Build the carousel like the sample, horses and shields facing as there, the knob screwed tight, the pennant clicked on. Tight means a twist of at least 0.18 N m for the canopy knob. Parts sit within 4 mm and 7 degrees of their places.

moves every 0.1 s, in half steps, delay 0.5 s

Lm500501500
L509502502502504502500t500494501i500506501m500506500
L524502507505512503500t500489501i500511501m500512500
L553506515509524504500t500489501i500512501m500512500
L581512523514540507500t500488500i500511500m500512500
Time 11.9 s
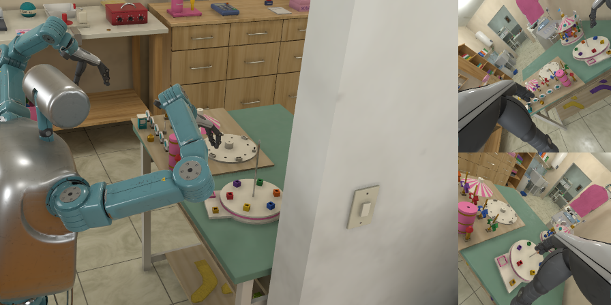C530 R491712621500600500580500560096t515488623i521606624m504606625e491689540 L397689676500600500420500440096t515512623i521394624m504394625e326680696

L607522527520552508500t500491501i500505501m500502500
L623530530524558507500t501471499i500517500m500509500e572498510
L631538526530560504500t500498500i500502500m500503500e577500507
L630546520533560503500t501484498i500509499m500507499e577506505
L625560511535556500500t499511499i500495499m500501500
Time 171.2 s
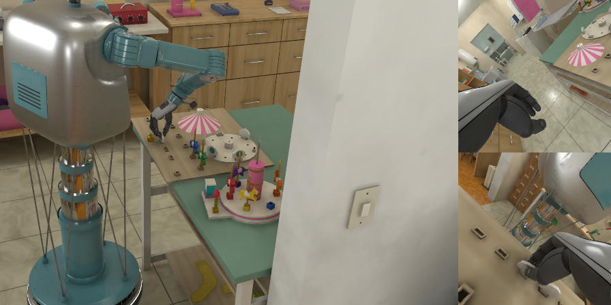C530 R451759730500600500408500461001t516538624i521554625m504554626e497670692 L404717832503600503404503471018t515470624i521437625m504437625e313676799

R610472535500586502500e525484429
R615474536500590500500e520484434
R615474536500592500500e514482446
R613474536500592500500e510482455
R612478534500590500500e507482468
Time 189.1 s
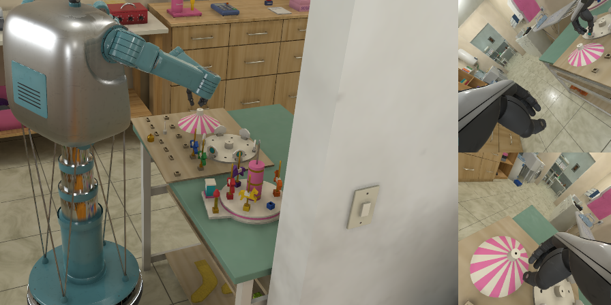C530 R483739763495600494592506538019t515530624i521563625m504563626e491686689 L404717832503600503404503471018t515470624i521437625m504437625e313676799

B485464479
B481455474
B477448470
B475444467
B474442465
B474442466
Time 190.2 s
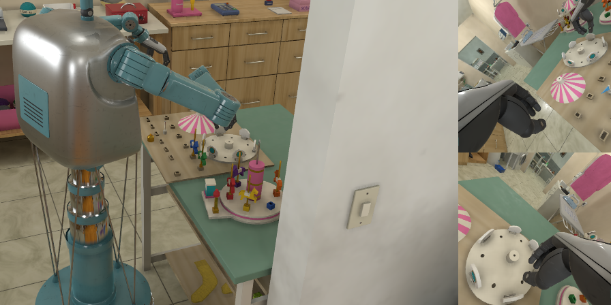C530 R514739705494600495597506522019t515530624i521563625m504563626e509686630 L447717787503600502401503487018t515470624i521437625m504437625e351676769

B494486492
hold
hold
hold
hold
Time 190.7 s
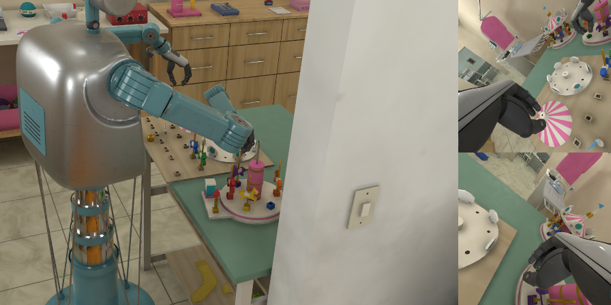C530 R526739672494600496599507514019t515530624i521563625m504563626e514686600 L466717759503600503400503496018t515470624i521437625m504437625e368676751

hold
hold
hold
R498486500502498500500t500497500i500503500m500503499
R493468504504496499500
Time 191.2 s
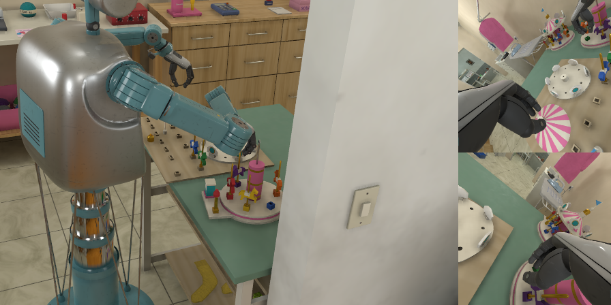C530 R526739669494600496599506513019t515530624i521563625m504563626e515686595 L468717757503600502400503497018t515470624i521437625m504437625e371676748

R470454521506490499500m500503500
R442450544508484498500t500499500
R412460565510482498500
R394474577510482498500e473504574
R385484583510482498500e465506584
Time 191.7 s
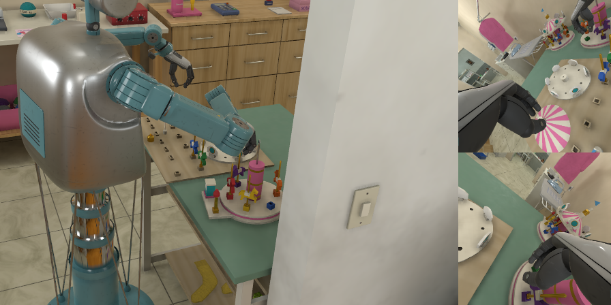C530 R526737669494600497599506514021t515529624i521565625m504564625e515685595 L468717757503600502400503497018t515470624i521437625m504437625e371676748

R387486583512482499500e457506583
R396490575510484500500e455508574
R412494563508486500500e457506563
R445510539506492501500e469508536
R479526517
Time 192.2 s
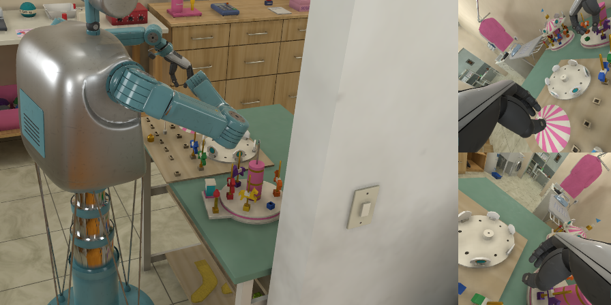C530 R504727686496600504596502529024t515527624i521566625m504567625e511685609 L468717756503600502400503497018t515470624i521437625m504437625e371675748

R497522503
R500510500
hold
hold
hold
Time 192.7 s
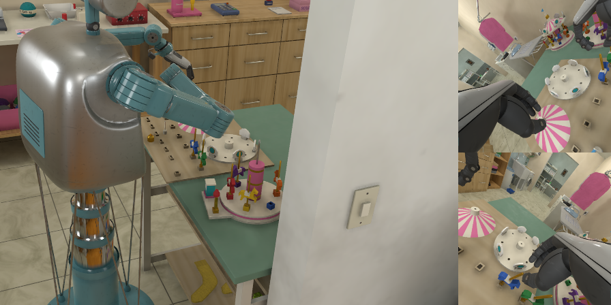C530 R486727699496599510592500538024t515527624i521566625m504567625e502687622 L468717757503600502400503497018t515470624i521437625m504437625e371676748

R500508498502498500500
R500522498
R500542500502498500500
R499558504
R497570507
R496574509e482522500
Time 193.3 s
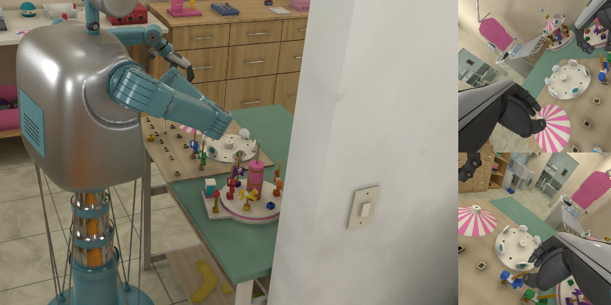C530 R486730700496599511592500538024t515527624i521566625m504567625e501688621 L468717756503600502400503497018t515470624i521437625m504437625e371675748

R495564507
R497550505
R499534504
R498524502
R498514502
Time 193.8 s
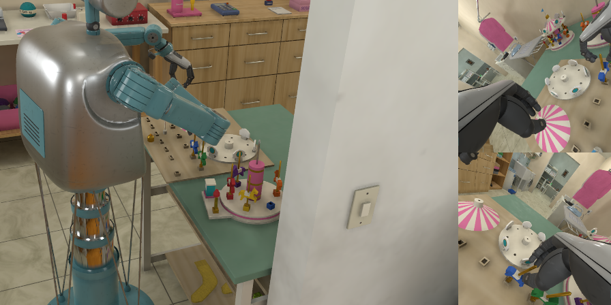C530 R485743700496599511592499540024t515527624i521566625m504567625e498694620 L468717756503600502400503497018t515470624i521437625m504437625e371676748

hold
hold
hold
hold
Rt500503500i500498500m500497500
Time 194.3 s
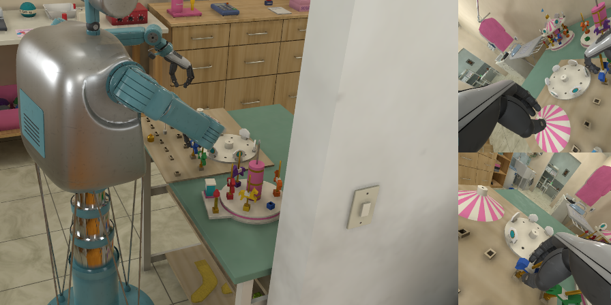C530 R485753702496599512592499540024t515527624i521566625m504567625e495696620 L468717756503600502400503497018t515470624i521437625m504437625e371676748

Rt500506500i500496500m500495500
Rm500495500
Rt500505500i500496500m500494500
Rt500504500i500496500m500494500
Rt500504500i500496500m500494500
Rt500502500i500495500m500497500
Rt500499500i500495500m500500499
Ri500497500
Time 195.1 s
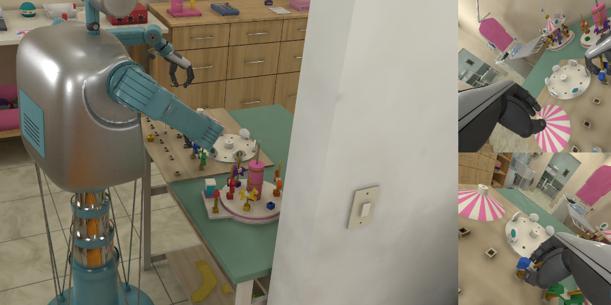C530 R485754702496599512592499540015t515532624i521563625m504562626e495697620 L468717756503600502400503497018t515470624i521437625m504437625e371676748

Rt500508498i500498499m501496499
Rt501515496i500496498m501494499
Rt501518494i500493497m501493498
R500498498i500492497
R500486498i499491497m500492497
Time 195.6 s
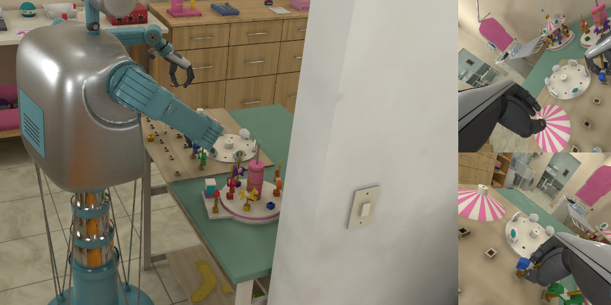C530 R485754702496599512592499540010t515533625i521557626m504558626e495697620 L468717756503600502400503497018t515470624i521437625m504437625e371676748

R501468496t501515495
R505436493e524476499
R508408488e534466496
R513390485500496500500e540456495
R516382482498492500500e543452492
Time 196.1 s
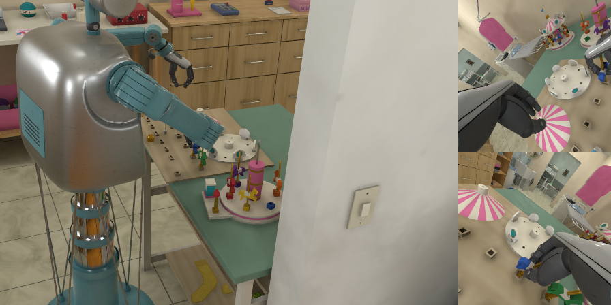C530 R485754701496599512592499540007t516536624i521558625m505557626e495696620 L468717756503600502400503497018t515470624i521437625m504437625e371676748

R526380478498486498500e546446486
R535382474498480498500e550442476
R547388471497474497500e553438463
R558396466495466495500
R577406460495454495500
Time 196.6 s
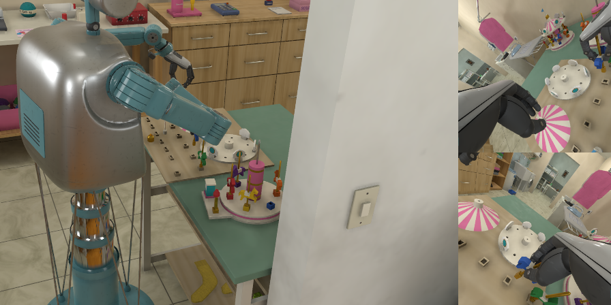C530 R487733699496599512591499541007t516535624i520558625m504556626e504688619 L468717757503600502400503497018t515470624i521437625m504437625e371676748

R592418453496440493500
R609440447498430490500
R617462445497422488500
R617482445497422488500e517468392
R612492444500424490500e508472416
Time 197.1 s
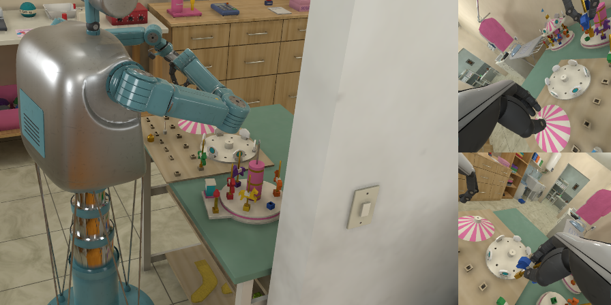C530 R496706692496600509581498558007t516535624i520558625m504556626e514675611 L468717756503600502400503497018t515470624i521437625m504437625e371675748

R605500438502426491500
R599506431502426491500
R590516418503428493500
R579524402501428496500
R559534388500434498500
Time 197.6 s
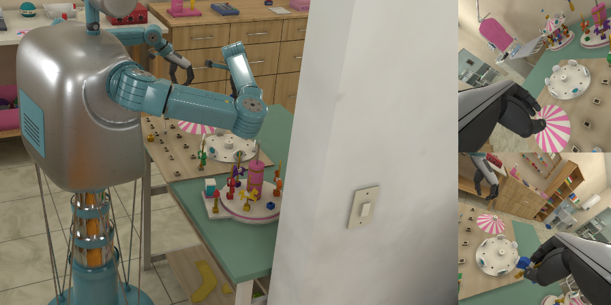C530 R526692677501600505526495596007t516535624i520558625m504556626e524663579 L468717756503600502400503497018t515470624i521437625m504437625e371676748

R534546380496446499500t500515496m500492496
R512560380492458500500
R500574389490468500500
R495582407490476500500e486514458
R497586431492484500500e487516470
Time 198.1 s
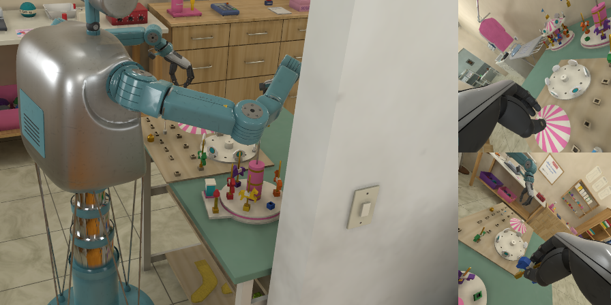C530 R549695659502600508470493595007t516535624i520558625m504556626e524663573 L468717757503600502400503497018t515470624i521437625m504437625e371676748

R497586451494488499500e491522486
R496592466496492501500e493528497
R499592478498494500500
R499592486t499515494
R498582492498498498500
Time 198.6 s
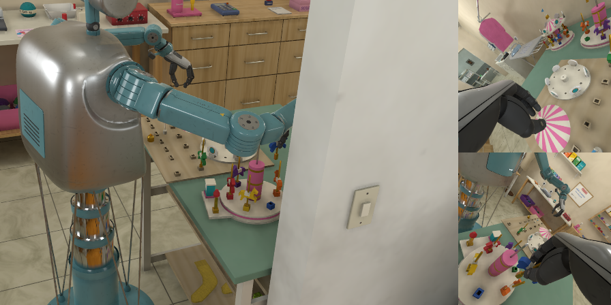C530 R553713628500600503437498578007t516535625i520558625m503556626e520668561 L468717756503600502400503497018t515470624i521437625m504437625e371675748

R500560498
R500536502
R500516500500500500500
hold
R500498500
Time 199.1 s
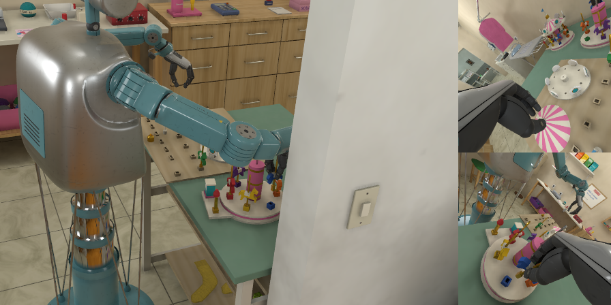C530 R552737621499600501433499574007t516535625i520558625m503556626e518676563 L468717756503600502400503497018t515470624i521437625m504437625e371676748

hold
hold
hold
R500500500500498500500
R500500502502494500500
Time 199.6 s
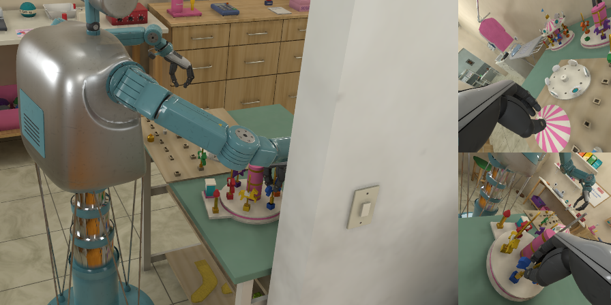C530 R552743621499600500433499574007t516535624i520558625m503556626e518678564 L468717756503600502400503497018t515470624i521437625m504437625e371676748

R500500502502490500500
R500500502502488500500
R498504500502490500500t498514496m501492496
R498508500
R500512500
R502512500
R500512500
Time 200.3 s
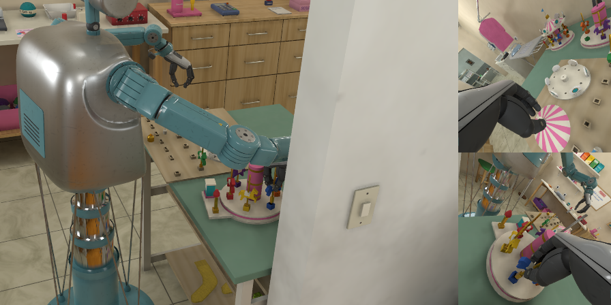C530 R552743621500600501428499570007t516535624i520558625m503556626e518678566 L468717756503600502400503497018t515470624i521437625m504437625e371676748

R500512500
R500512500
R500510502
R500510502
R500512500
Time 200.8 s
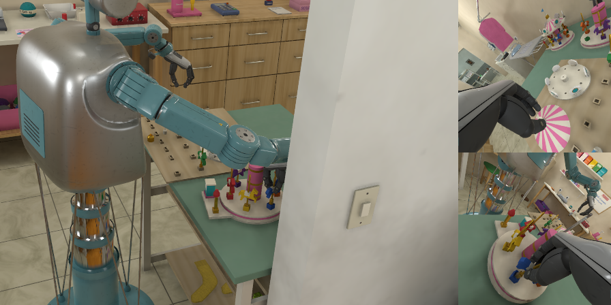C530 R552746621500600502427499568007t515534625i520557625m503556626e518679568 L468717756503600502400503497018t515470624i521437625m504437625e371676748

R500510500
R500506500
hold
hold
Rt499508498i500496499m501496498
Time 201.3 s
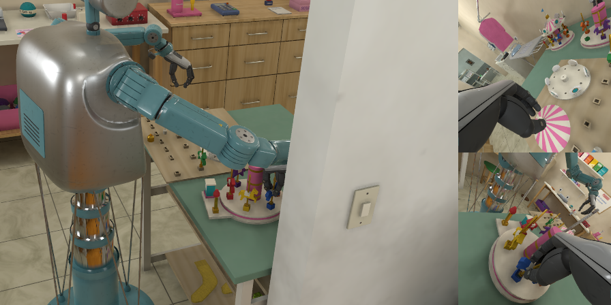C530 R552749621500600502427499568007t515535625i520557625m503556626e518680569 L468717756503600502400503497018t515470624i521437625m504437625e371676748

Rt500501500i500499500m500499500
Rt500499500i500501500m500501500
Rt500499500i500502500m500502500
Rt500498500i500502500m500503500
Rt500498500i500503500m500503500
Rt500494499i500507500m500508500
Rt500496499i500506500
Ri501504500
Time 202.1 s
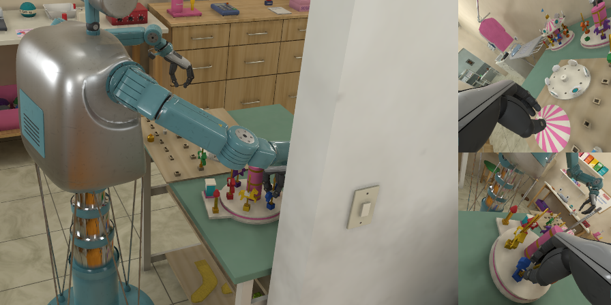C530 R552749621500600502427499568010t515533625i520558626m503557626e517681569 L468717756503600502400503497018t515470624i521437625m504437625e371676748

hold
R500492500
R500480500t500501500
R500456500
R500426500
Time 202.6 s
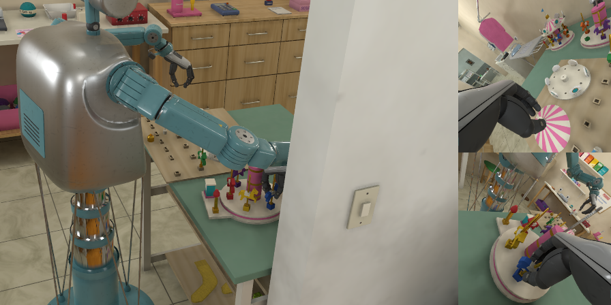C530 R552750621500600502427499568021t515528625i520564626m503564626e517681569 L468717756503600502400503497018t515470624i521437625m504437625e371676748

R500400500e509456469
R498384500500498500500e510450471
R493378506502496500500e509452475
R483380516504490499500e509458486
R468388532505482497500
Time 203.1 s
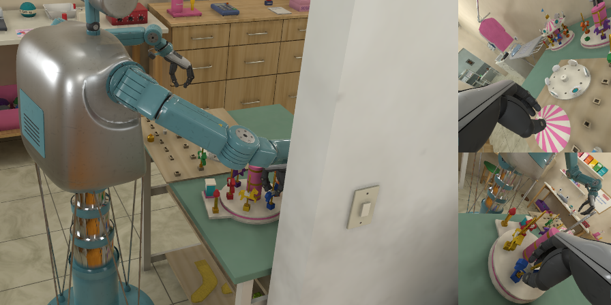C530 R552743621500600502427499568022t515528624i521565626m503566626e518678566 L468717756503600502400503497018t515470624i521437625m504437625e371676748

R449402548510472492500
R430422565516462490500
R415448578520454489500
R407470588523448491500
R404488593525446492500e508514556
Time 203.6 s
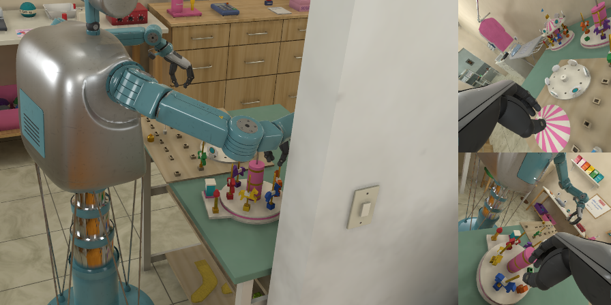C530 R550713624501600504424499565022t515528624i521565626m503566626e520666561 L468717756503600502400503497018t515470624i521437625m504437625e371676748

R403498596527444494500e506516564
R402500594528444496500
R406506593529446500500
R411520590527448502500
R421536579523454503500
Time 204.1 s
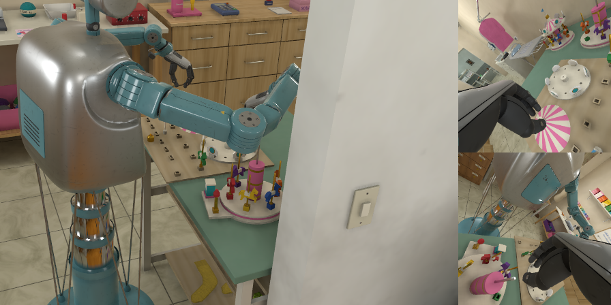C530 R530698643506598521405499531022t515529624i521565626m503566626e522666569 L468717756503600502400503497018t515470624i521437625m504437625e371676748

R436552563519462504500
R451564548515472503500
R465578537511480502500e479534533
R477586526507486503500e479532523
R485588516504492501500
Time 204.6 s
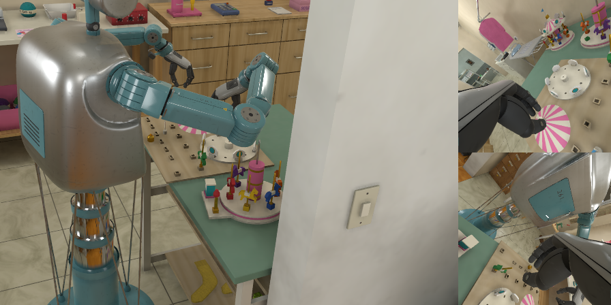C530 R505700668492590544401499483022t515529624i521565626m503566626e521674590 L468717757503600502400503497018t515470624i521437625m504437625e371676748

R491580506502496502500
R497560503
R500536500
R502516500500500498500
hold
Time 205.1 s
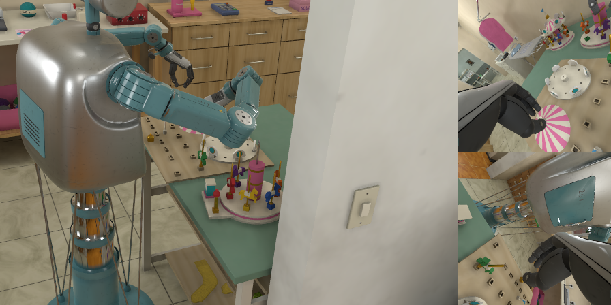C530 R495716679480585550407500463022t515529624i521565626m503566626e516681598 L468717756503600502400503497018t515470624i521437625m504437625e371675748

hold
hold
hold
R498508500t500499500i500501500
R497520503
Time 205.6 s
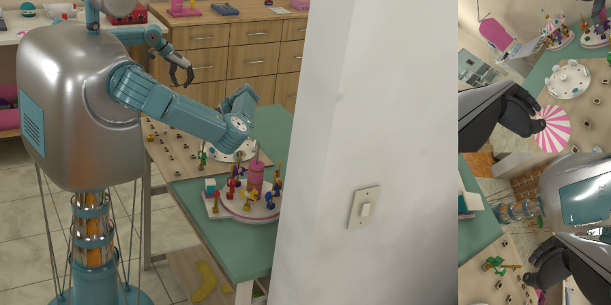C530 R494730679479584550408500461022t515529624i521565626m503566626e513687600 L468717756503600502400503497018t515470624i521437625m504437625e371675748

R495542505
R497558507
R498570509
R496572509
R495562507
R497550505
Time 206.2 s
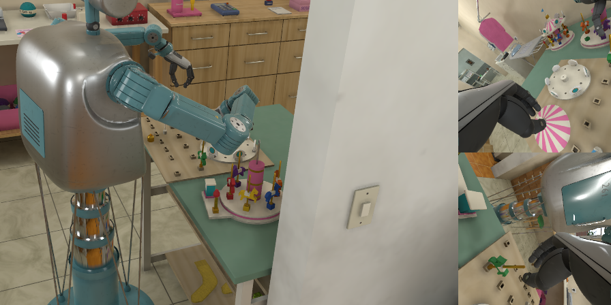C530 R493733680479584550408500461023t515528624i521566626m503566626e512687600 L468717756503600502400503497018t515470624i521437625m504437625e371675748

R499536504
R498524502
R500514500
hold
hold
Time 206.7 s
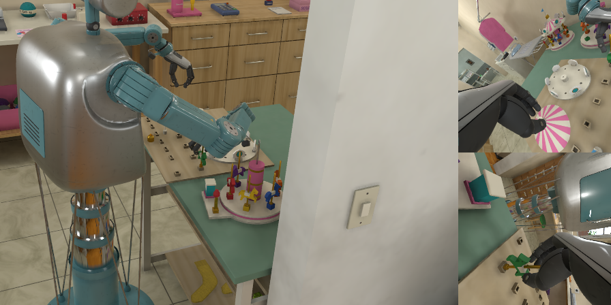C530 R493749682479584550408500461024t515528624i521566626m503566626e507693604 L468717757503600502400503497018t515470624i521437625m504437625e371675748

hold
hold
R500498502
hold
hold
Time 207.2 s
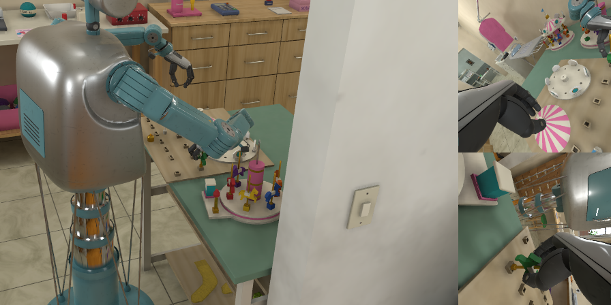C530 R492754682479584550408500461024t515528624i521566626m503566626e505695606 L468717756503600502400503497018t515470624i521437625m504437625e371675748

hold
Rt500505500i500494500m501494500
hold
Rt500505500i500494500m500494500
Rt500505500i500494500m500494500
Rt500505500i500494500m500494500
Rt500505500i500494500m500494500
Rt501503499i500497499m500498499
Rt501509497i499495498m500497498
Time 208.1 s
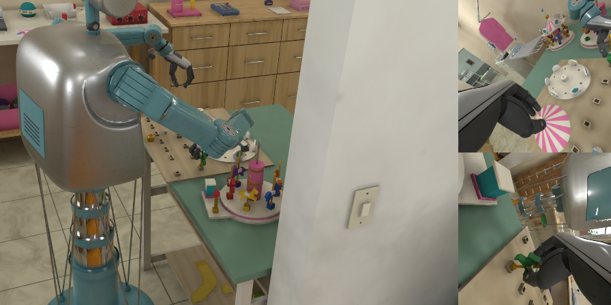C530 R492754682479584550408500461015t515531624i521561626m504561626e505695606 L468717756503600502400503497018t515470624i521437625m504437625e371675748

Rt502515495i499492497m500496497
Rt502517494i499491496m500495497
R500494500i499490496m501493497e507494496
R502480498e512490491
R507456494500506500500t501515495e521486477
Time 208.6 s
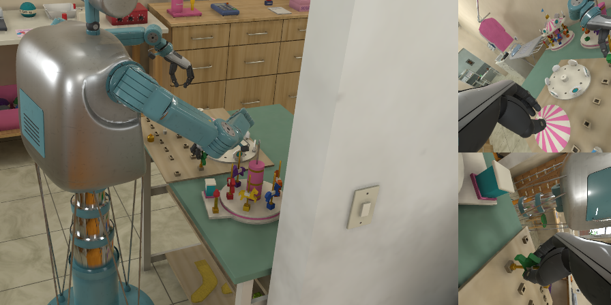C530 R492754682479584550408500461009t515533625i521557626m504557626e505695606 L468717756503600502400503497018t515470624i521437625m504437625e371675748

R514430489500514500500i500489496
R528424479500532498500
R544438470498558498500
R558456465496578501500
R564468465497586503500
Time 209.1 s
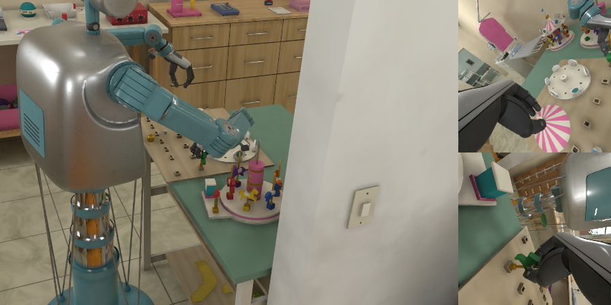C530 R493752682479584550408500461007t515535624i520557626m504556626e506694606 L468717756503600502400503497018t515470624i521437625m504437625e371676748

R565476469497588503500
R563478471497588503500e504478419
R563478471495586503500
R565478471497586503500
R566480473497588505500
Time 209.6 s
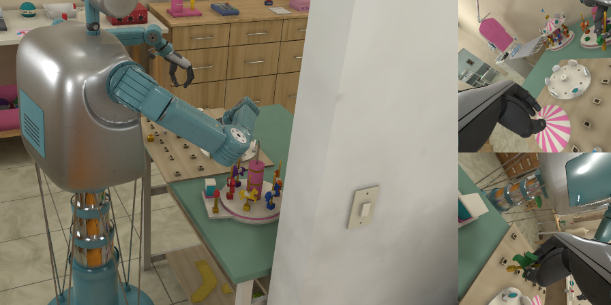C530 R504736676504585552400501507007t515534624i521556626m505556626e514690581 L468717756503600502400503497018t515470624i521437625m504437625e371676748

R566478473497588505500
R568480474499588504500
R570486474499588504500
R570502474499586504500
R566522475501580504500
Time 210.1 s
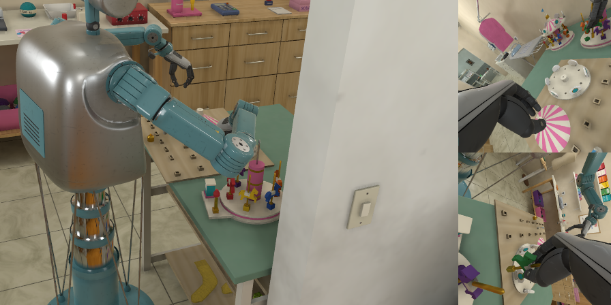C530 R520731668535587535428501569007t515534624i521556626m505556626e514686566 L468717756503600502400503497018t515470624i521437625m504437625e371675748

R553548480501566504500
R534570486500544502500
R517572494498522500500
R505556497498508500500
R502534500500502500500
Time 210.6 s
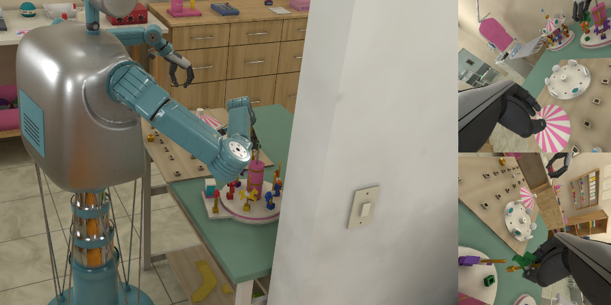C530 R540728659545589498504500600007t515534624i521556626m505556626e511690565 L468717756503600502400503497018t515470624i521437625m504437625e371675748

hold
R498504500
hold
hold
hold
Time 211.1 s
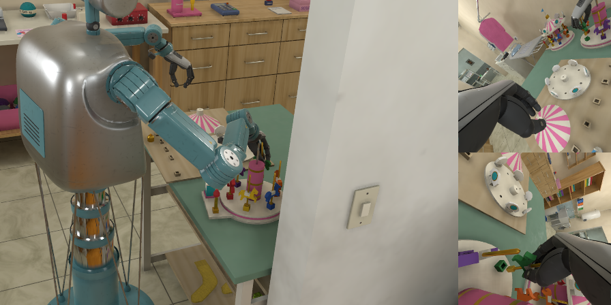C530 R547741656541590486531501595007t515534624i521556626m505556626e507696569 L468717756503600502400503497018t515470624i521437625m504437625e371675748

R500498500503498503500
R498494500506498507500
R498492500506498509500
R496494501506498509500
hold
R500498500
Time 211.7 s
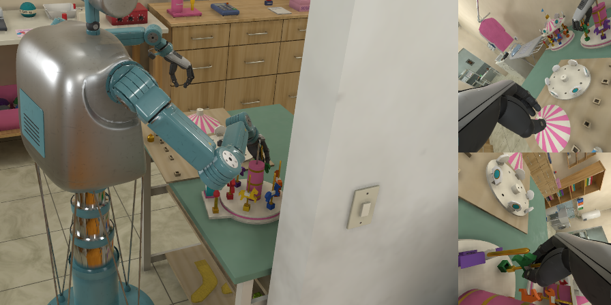C530 R546743656541590486531500595007t515534624i521556626m505556626e507697569 L468717756503600502400503497018t515470624i521437625m504437625e371675748

hold
hold
hold
hold
hold
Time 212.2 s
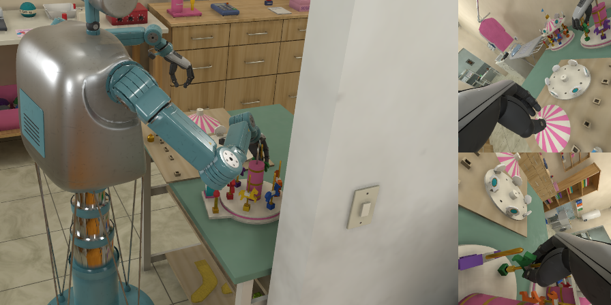C530 R546742656536593491529498596007t515534624i521556626m505556626e507696567 L468717756503600502400503497018t515470624i521437625m504437625e371675748

R500502498
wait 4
R500502500
R500506500502500500500
R500510500
R500510500
R498510500
R498510500
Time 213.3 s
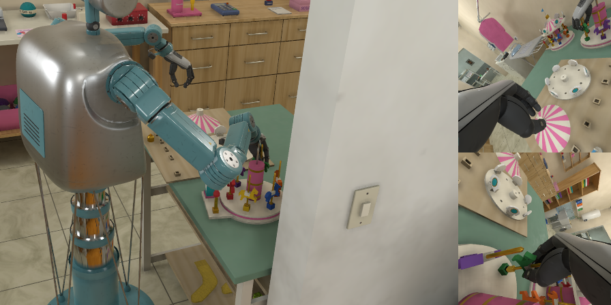C530 R546742656536593491530498596007t515534624i521556626m505556626e507696567 L468717756503600502400503497018t515470624i521437625m504437625e371675748

R500512500
R500500500
hold
hold
Rt501516495i499491497
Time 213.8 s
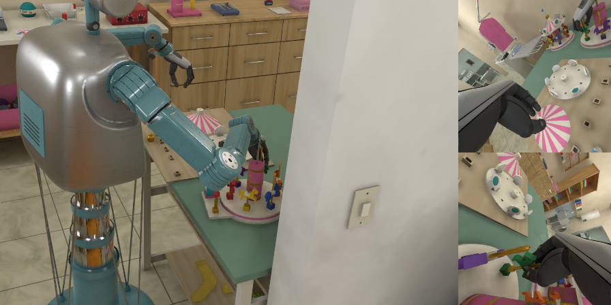C530 R546744656536593492529497596007t515535624i521556625m505556626e506697567 L468717756503600502400503497018t515470624i521437625m504437625e371675748

hold
hold
R500492500
R500486500
R500488500
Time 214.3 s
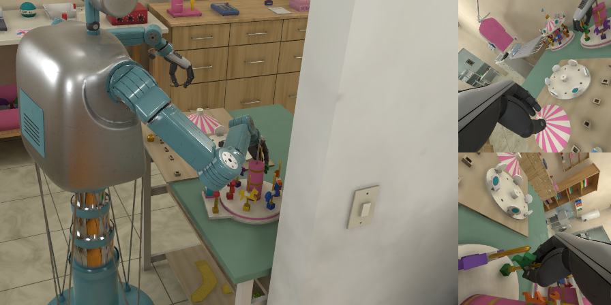C530 R546744656536593492529497596007t515534624i521556626m505556626e507697567 L468717756503600502400503497018t515470624i521437625m504437625e371675748

hold
hold
hold
hold
hold
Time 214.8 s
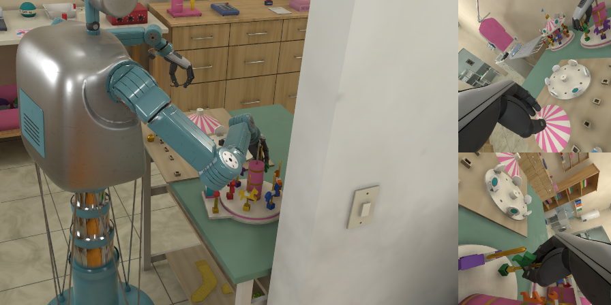C530 R546742656536593492529497596007t515535624i521557626m505556626e507696567 L468717756503600502400503497018t515470624i521437625m504437625e371675748

R500500500500498502500
R500504500
R502508500
R500512500
R500512500
R500512500
R500512500
R500512500
